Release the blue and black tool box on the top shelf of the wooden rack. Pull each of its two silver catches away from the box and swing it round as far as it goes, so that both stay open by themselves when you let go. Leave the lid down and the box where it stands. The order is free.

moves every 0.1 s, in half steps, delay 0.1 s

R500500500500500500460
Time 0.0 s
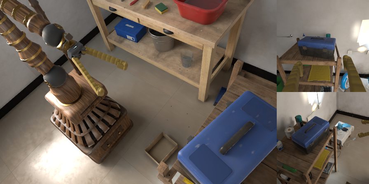C556 R446674379575539446445489417140

R512502492500502500460
R528508483502502500460
R549516469506504501500
R568522457508508502500
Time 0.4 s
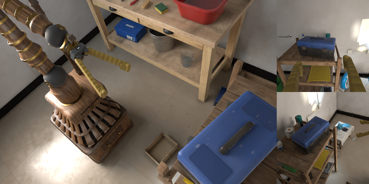C556 R452676375573540445444490418137

R580528449508510502460
R582530448506510501460
R582528448506510501460
R581528447506510501460
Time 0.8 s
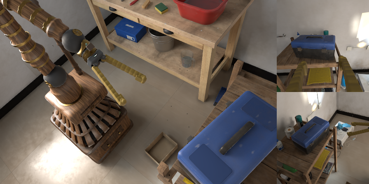C556 R469682364568545442438494422103

R579528447506510501460
R577530447506512501460
R577532445505512503461
R577534445505512503500
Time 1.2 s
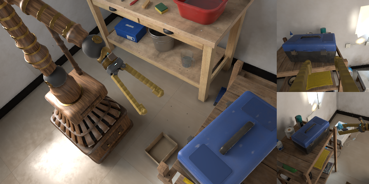C556 R486689352562549439432496427073

R575536444508512502500
R572538441508512502500
R563538444506512501500
R553536450506510501500
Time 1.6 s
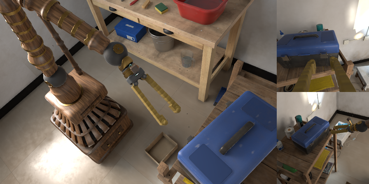C556 R501698340555555437425499433052

R541530460506508501500
R529524469504506501500
R516514483502504500500
R506504493
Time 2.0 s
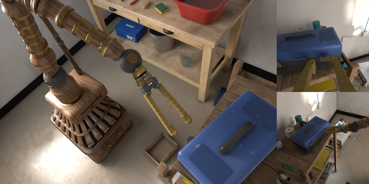C556 R508704333552558437422500437052

hold
hold
R500500498
R508508483
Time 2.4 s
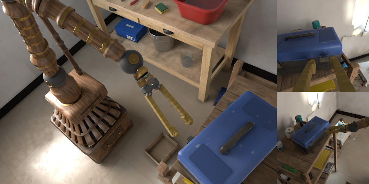C556 R508704333552557436422500437052

R515518466
R520526461500502500500
R521524468
R517518477
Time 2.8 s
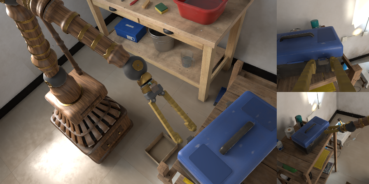C556 R512708326551558436422500438052

R511510486498500500460
R506504493498500500460
R503502496500500500460
hold
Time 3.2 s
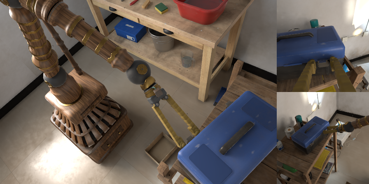C556 R514710324551557436422500438051

R500500500500500500460
R500500500500500500460
hold
hold
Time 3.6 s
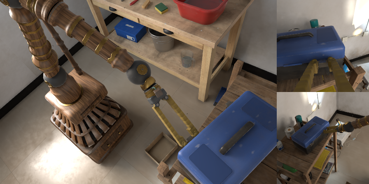C556 R514710324551557436422500438036

hold
hold
R500504502
R497508504
R494510507
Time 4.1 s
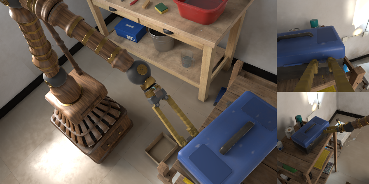C556 R514710324551557436422500438035

R492512511
R491512512
R491512512
R491514512
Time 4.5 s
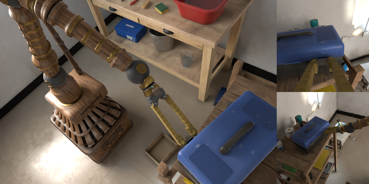C556 R512711326551557435421500438036

R489516514
R489518514
R491518512
R492520511
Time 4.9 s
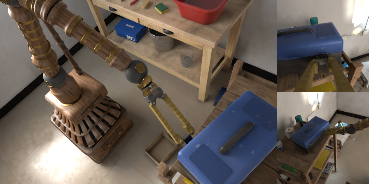C556 R510714328551557436422500438035

R494522509
R495522505
R497520504
R498516502
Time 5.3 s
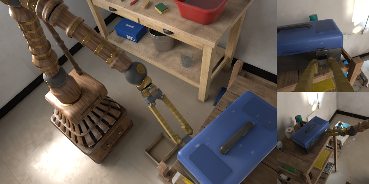C556 R509719330551557436422500438035

R498512500
R498508500
hold
hold
R500500500500500500500
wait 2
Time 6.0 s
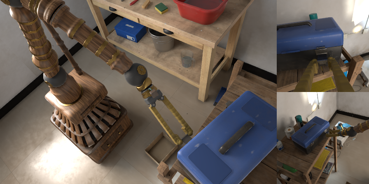C556 R510720330551557436422500438035

hold
hold
hold
hold
hold
R500500500500500500517
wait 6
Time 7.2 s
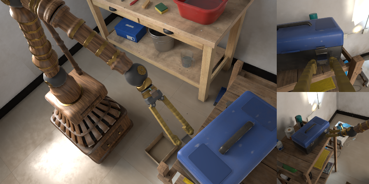C556 R510720330551557436422500438052

hold
R498498502
R490492510
R485486521
R491474533
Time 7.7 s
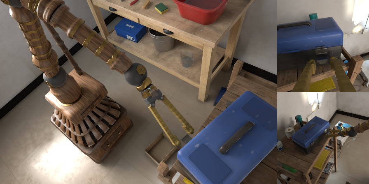C556 R508719331551557436422500438052

R505464542
R528462551502500502500
R547464557
R565466561
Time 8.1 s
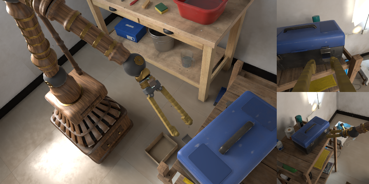C556 R511712341551557436422500438052

R575468563
R581472562
R584476558
R584480557
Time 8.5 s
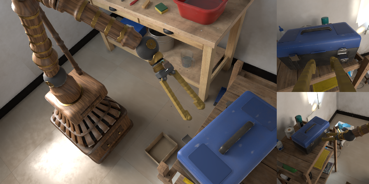C556 R527706354550558436421499438052

R585482553
R580488545
R570492535
R553498519
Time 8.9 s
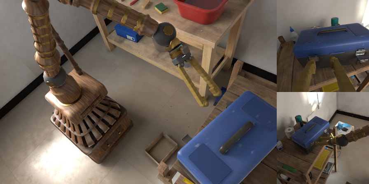C556 R545703365550558436421499438052

R535502507
R518502500
hold
R500498500
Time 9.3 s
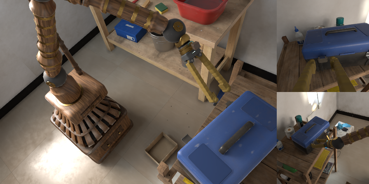C556 R552703367550558436421499438052

hold
R501502496
R511512486
R522524474
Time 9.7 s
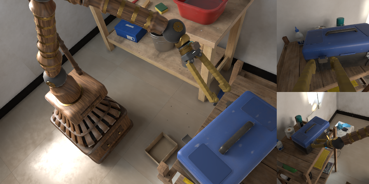C556 R552703366551558436422500438052

R525528470
R522526472
R515516479
R509510486500502500460
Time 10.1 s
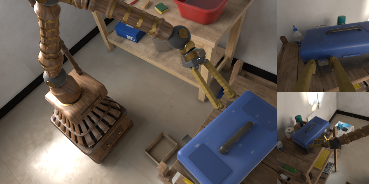C556 R557708361551558436422500438052

R505504495500502498460
R502502498498500498460
hold
R500498500500500500460
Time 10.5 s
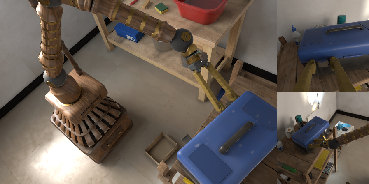C556 R558710359551557435421500438045

R500498500500500500460
R500500500
hold
hold
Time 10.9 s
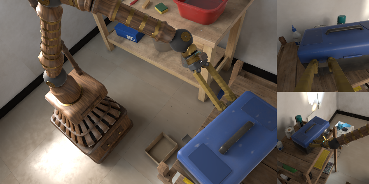C556 R558710359551557435421500438035

hold
R498504502
R497508504
R494510507
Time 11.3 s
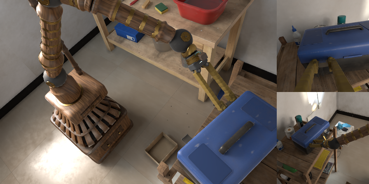C556 R558710359551556435421500438035

R492512509502500502500
R492512511
R491512512
R489514514
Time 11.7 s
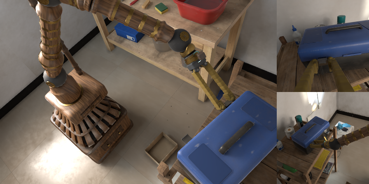C556 R556711361551557435421500439035

R489516514
R489518514
R489520514
R492520511
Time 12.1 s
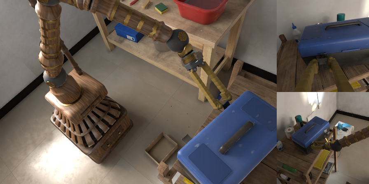C556 R554714363551557435421500438036

R494522507
R497522505
R499522504
R500516502
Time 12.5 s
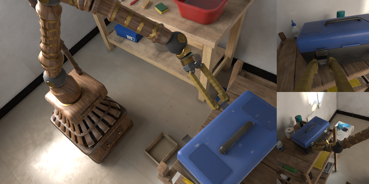C556 R553719364551557435421500438036

R500512502
R500506502
hold
hold
R500500500500500500500
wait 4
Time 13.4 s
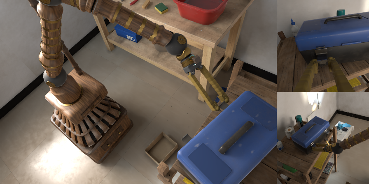C556 R553720364551557435421500438035

hold
hold
hold
R500500500500500500525
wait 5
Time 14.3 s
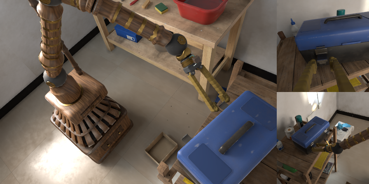C556 R553720364551557435421500438054

hold
R500498500
R497496504
R491490512502500500500
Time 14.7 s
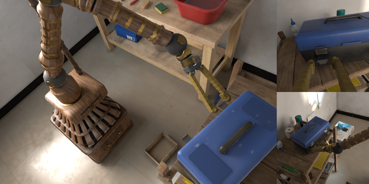C556 R553720365551557435421500438060

R483482525
R472466537
R464452546
R456438552
